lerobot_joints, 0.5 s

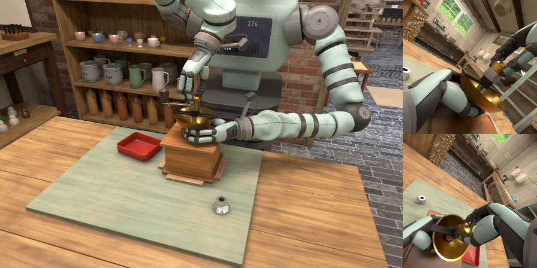R joints 134 39 -110 116 -122 89 -79, 461 -51 215, 0 -1 -100, 89 -45 0, 19, tips 12 23 104, 20 55 106, 5 54 105. L joints 36 34 -49 108 25 -10 112, 464 -53 136, -9 -100 -2, -100 9 0, 49, tips 12 -10 105, 17 -69 105, 3 -74 106. Torso joints 223. Base. Camera 1073 136 488, -83 -23 -51, -27 96 2
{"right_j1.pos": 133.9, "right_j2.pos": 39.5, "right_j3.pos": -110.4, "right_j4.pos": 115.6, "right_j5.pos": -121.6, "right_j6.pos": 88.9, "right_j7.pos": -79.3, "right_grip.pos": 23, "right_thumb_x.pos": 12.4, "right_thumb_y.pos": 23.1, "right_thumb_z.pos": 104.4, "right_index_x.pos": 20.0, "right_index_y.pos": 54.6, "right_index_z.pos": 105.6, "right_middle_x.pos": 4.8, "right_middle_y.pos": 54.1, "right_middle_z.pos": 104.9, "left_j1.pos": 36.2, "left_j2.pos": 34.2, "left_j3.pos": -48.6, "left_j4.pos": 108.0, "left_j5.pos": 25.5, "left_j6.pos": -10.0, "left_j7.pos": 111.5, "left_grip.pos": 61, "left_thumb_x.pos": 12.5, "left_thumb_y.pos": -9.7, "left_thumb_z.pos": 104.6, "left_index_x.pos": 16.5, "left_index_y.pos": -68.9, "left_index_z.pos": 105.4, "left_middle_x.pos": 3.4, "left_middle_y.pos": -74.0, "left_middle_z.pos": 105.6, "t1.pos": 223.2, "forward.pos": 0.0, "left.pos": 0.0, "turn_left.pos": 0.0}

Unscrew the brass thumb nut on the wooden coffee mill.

{"right_j1.pos": 126.8, "right_j2.pos": 58.3, "right_j3.pos": -109.7, "right_j4.pos": 122.9, "right_j5.pos": -121.3, "right_j6.pos": 48.5, "right_j7.pos": -121.3, "right_grip.pos": 5, "right_thumb_x.pos": 13.0, "right_thumb_y.pos": 36.4, "right_thumb_z.pos": 101.1, "right_index_x.pos": 18.9, "right_index_y.pos": 47.4, "right_index_z.pos": 103.6, "right_middle_x.pos": 4.6, "right_middle_y.pos": 48.8, "right_middle_z.pos": 102.8, "left_j1.pos": 36.2, "left_j2.pos": 34.3, "left_j3.pos": -48.6, "left_j4.pos": 108.1, "left_j5.pos": 25.5, "left_j6.pos": -10.2, "left_j7.pos": 111.6, "left_grip.pos": 42, "left_thumb_x.pos": 14.4, "left_thumb_y.pos": -20.9, "left_thumb_z.pos": 103.4, "left_index_x.pos": 18.7, "left_index_y.pos": -64.0, "left_index_z.pos": 105.3, "left_middle_x.pos": 1.5, "left_middle_y.pos": -67.3, "left_middle_z.pos": 105.0, "t1.pos": 223.3, "forward.pos": 0.1, "left.pos": -0.1, "turn_left.pos": 0.0}
